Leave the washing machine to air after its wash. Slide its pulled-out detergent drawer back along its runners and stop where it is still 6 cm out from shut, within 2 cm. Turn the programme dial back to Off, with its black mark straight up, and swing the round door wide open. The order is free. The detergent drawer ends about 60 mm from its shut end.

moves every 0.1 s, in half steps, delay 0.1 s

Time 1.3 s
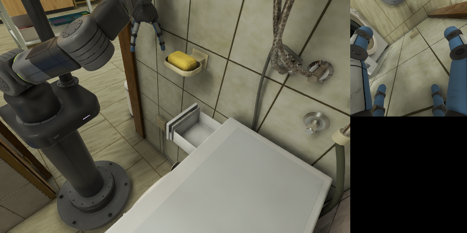C546 R468588445500600500559500581150t500414647i586500647m500586647r414500647e442554362

hold
R488510488500508500500t500506500i494500500m500494500r506500500e489488479
R471526467499518498500t500512500i489500500m500489500r511500500e474478450
R455546445498530496500t500511500i489500500m500489500r511500500e467480427
R449562435497540497500t500504501i497500501m500497501r503500501
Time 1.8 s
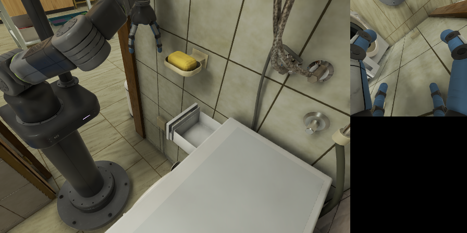C546 R465590442501600500564500577138t500423647i577500647m500577647r423500647e441552359

R449572430494546500500t500511502i481500503m500481503r519500503
R454580426492548501500t500499499i497500499m500497499r503500499
R458588422492548501500t500499498i500500498m500500498r500500498
R466594419492548501500t500499499i501500499m500501499r499500499
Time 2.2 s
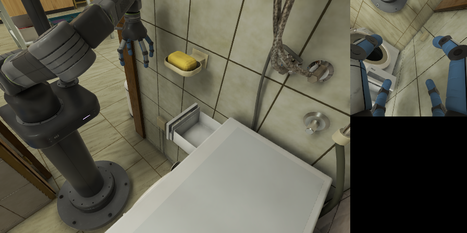C546 R457602431501600496581501558122t500429648i567500648m500567648r433500648e435551347

R475598415492548501500t500515501i480500500m500480500r520500500
R483600414492548501500t500501500i502500499m500502499r498500499
R492602410491548499500
R500602409493548499500i513500499m500513499e464524441
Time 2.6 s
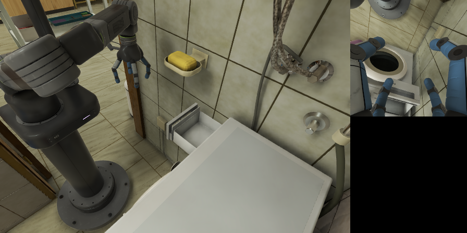C546 R453618417499600491594504534113t500433647i563500648m500563648r437500648e430553335

R509600403493548499500e462528440
R515596398496548500500r498500500
R519592392497550499500
R522588388497550499500
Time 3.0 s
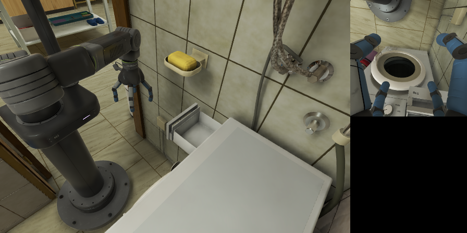C546 R455634400497599488600504507127t500428647i572500647m500572647r428500646e423557325

R527582384498550496500
R530576381498548496500e442528446
R533568378500548496500e441530447
R532564376503548497500
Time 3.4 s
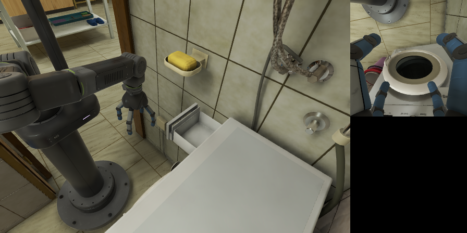C546 R459648381495599489598503478127t500428647i572500647m500572647r428500647e414561316

R533558373503548497500
R534554370504548494500
R534550370504548494500e439528463
R533546369506548493500e439532465
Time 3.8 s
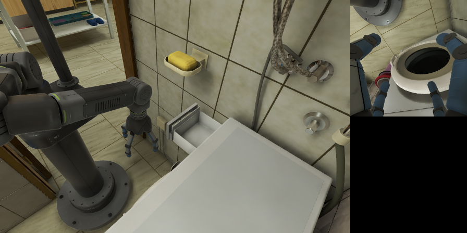C546 R465658361494600493588501453127t500428647i572500647m500572647r428500647e405566308

R531542374506548493500e444532470
R529538379505546491500e450530475
R525534394505542491500
R521528411505536491500
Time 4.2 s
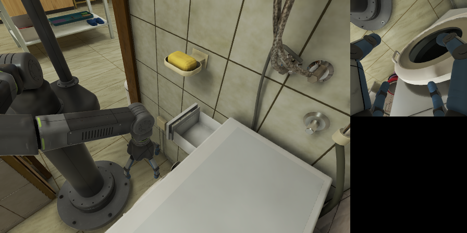C546 R470665340497600497572500431127t500428647i572500647m500572647r428500647e396571303

R515520437504526494500
R509512464
hold
R502502495500502500500
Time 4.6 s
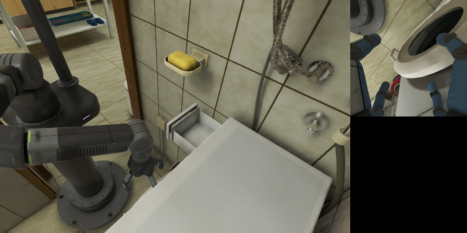C546 R472668330500600500562500421127t500428647i572500647m500572647r428500647e391574301

hold
hold
R500512500
R500528500
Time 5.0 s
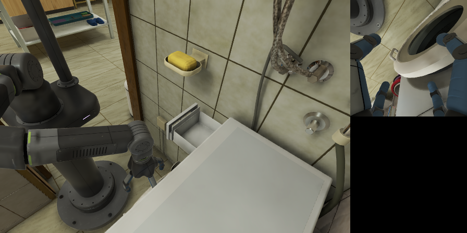C546 R472668330500600500561500421127t500428647i572500647m500572647r428500647e391575301

R499550503
R497562503
R490554513
R480536524e497518497
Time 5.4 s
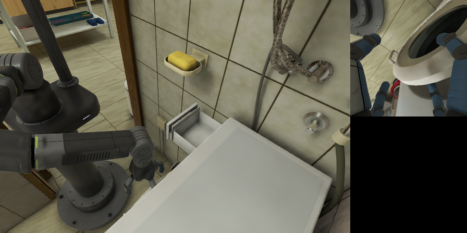C546 R472676330500600500561500421127t500428647i572500647m500572647r428500647e393577301

R465518545e490506496
R451508564e488498497
R442502588m500497500e493490499
R435500603e501490502
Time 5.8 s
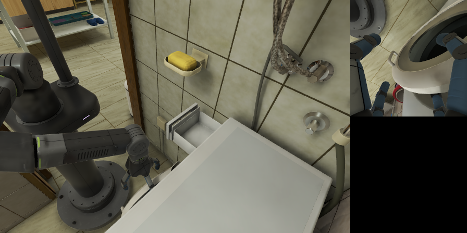C546 R466679338500600500561500421130t500428647i572500647m500574646r428500647e392579301

R437500618m500497500e516494506
R443500626m500497501e533500510
R453500631m500497501e550506516
R461500634e567514524
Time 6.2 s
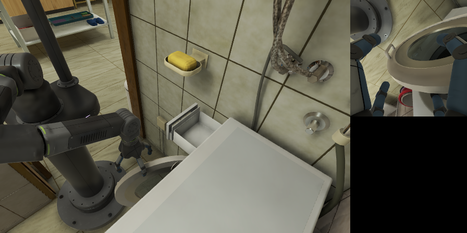C546 R457679357500600500561500421128t500428647i572500647m500573646r428500647e394578301

R471500636e581520533
R482500636e592526543
R493500638e601530555
R502500638e606534566
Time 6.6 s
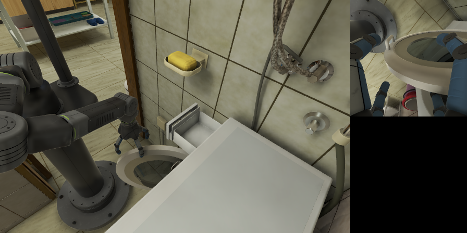C546 R452679379500600500561500421127t500428647i572500647m500572647r428500647e406581306

R514500640e609534578
R524500638m501499500e605534590
R533500634e600532597
R542498630e591530603
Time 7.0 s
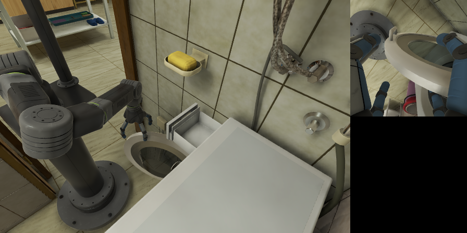C546 R455679402500600500561500421127t500428647i572500647m500572647r428500647e424586318

R549498621e577526600
R549500605e563522593
R543500582e545516575
R530500557
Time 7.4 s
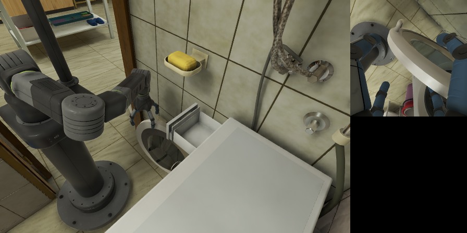C546 R462679421499600500561500421127t500428647i572500647m500572647r428500647e438591335

R520500531m500501500
hold
R504500505
hold
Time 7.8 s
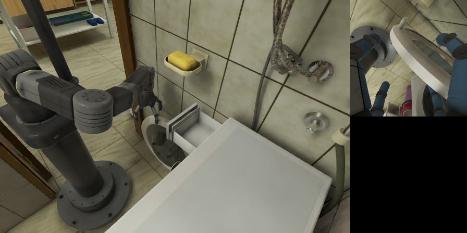C546 R465679426500600500561500421128t500428647i572500647m500572647r428500647e442592342

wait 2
R501488493497500497500t500506500i495500500m500495500r506500500
R502474484493500494500t500511500i490500500m500489500r511500500
R503450471487500490500t500511500i489500500m500488500r512500500
R506434458483500485500t500507500i489500500m500488500r512500500e493446488
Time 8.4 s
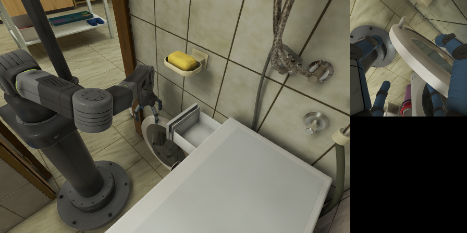C546 R466678426501600499561498421118t500434647i568500647m500568647r433500647e442590342

R518428445476498480500t500504500i489500500m500488500r512500500e493436490
R531436435470496476500t500504500i489500500m500488500r512500500e494434496
R542452430466494471500t500506500i488500500m500488500r512500500e496436506
R548468430463492470500t500507500i488500500m500488500r512500500e498444512
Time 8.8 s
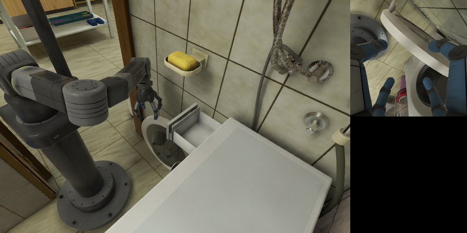C546 R468667417511599487561483422095t500442647i554500647m500553647r448500647e441581340

R552478432463492470500t500508500i490500500m500495500r505500500e500452515
R554482432463490470500t500511500i495500500m500495500r505500500e501458517
R554482434465490469500t500505500m500498500r501500500e501462517
R554484432465490469500t500507499i487500497m500486497r514500497e501466517
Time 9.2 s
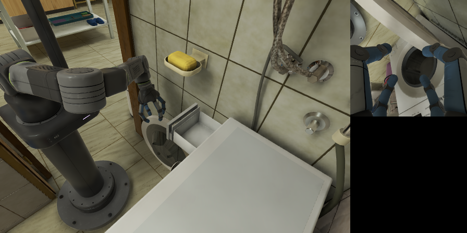C546 R477662405528591469559458431076t500452647i543500647m500544647r457500647e440572342

R553484434465492469500t500502500i498500500m500498500r502500500e501470517
R551486435466492471500t500503499i496500499m500496499r503500499e501476517
R546490444472494475500t500503500i505500501m500505501r495500501
R544494449478496479500
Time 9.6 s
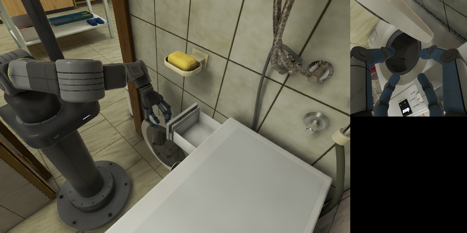C546 R486659394545577454553436445064t500457646i537500646m500537646r463500646e440567344

R542500456482498484500
R542502456486498487500i501500500
R546504455486500487500
R552506450485500485500e503510501
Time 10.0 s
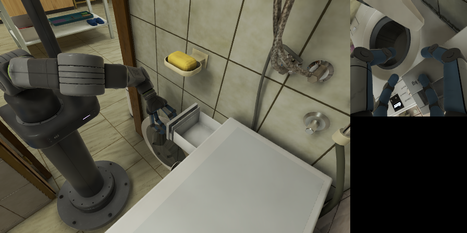C546 R494658386553566447547425454064t500460646i540500647m500539646r460500646e441565346

R557508445484500483500e504514500
R556510444484500483500m500504501e504516500
R556508444484500483500m500505501e505514502
R555508446485500485500
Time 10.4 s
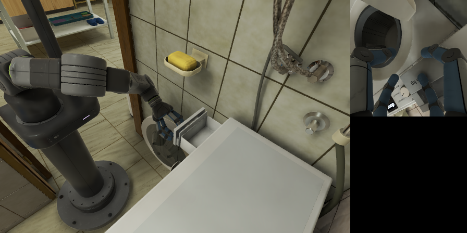C546 R502659377559555441539417461062t500460646i540500646m500537646r460500646e442567347

R550506453486500487500m500506502
R538504462489500489500m500507502
R525502476m500507502
hold
